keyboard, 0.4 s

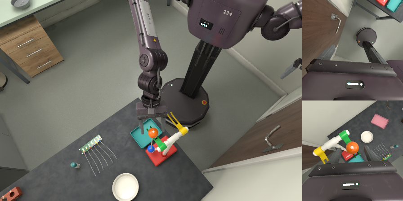R 22 720 198, 7 82 -56, -99 0 -12, 72. L 546 564 328, 0 100 0, -85 0 53, 110. Camera 1202, 2 91 41, 100 -2 0

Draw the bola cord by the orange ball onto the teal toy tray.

R> d2 f10 s8 x14
